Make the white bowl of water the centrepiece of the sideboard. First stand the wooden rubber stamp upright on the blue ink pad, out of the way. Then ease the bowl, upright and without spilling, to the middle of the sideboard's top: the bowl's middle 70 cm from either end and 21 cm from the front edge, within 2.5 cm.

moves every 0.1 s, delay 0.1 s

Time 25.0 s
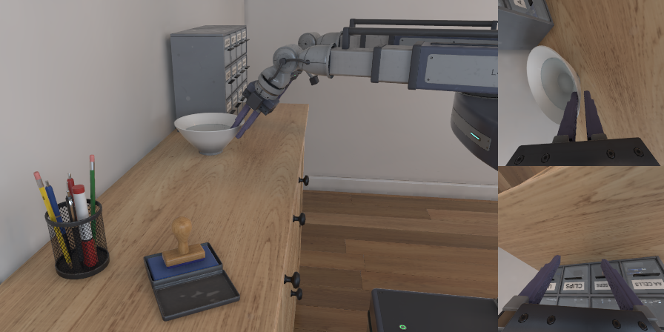C522 R517588614451582529449500414080e570536583 L491587520447580527572559464011e547536493

L508499464500497500500
L508499464500497500500
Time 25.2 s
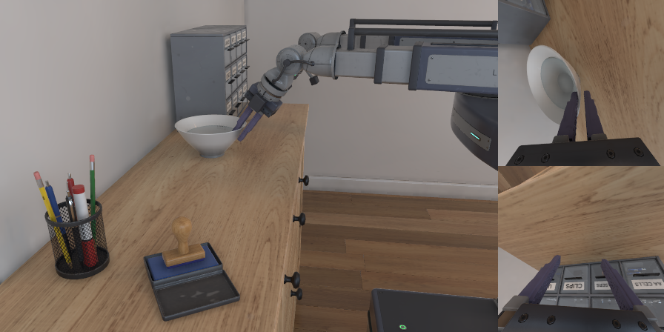C522 R517588614451582529449500414080e570536583 L492587514447580526573559465011e549536488

L508499468499497500500
L507499473499497500500
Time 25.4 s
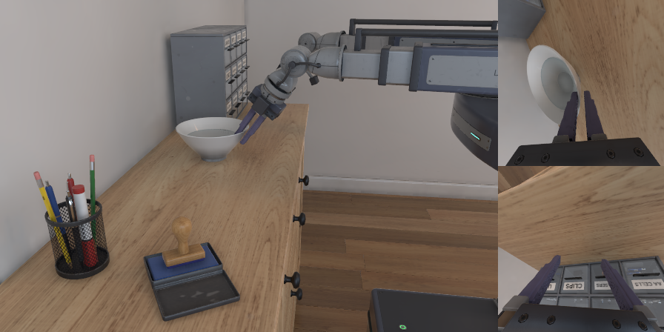C522 R517588614451582529449500414080e570536583 L494587507446580526573559466011e551536483

L505499478
L504499482500498500500
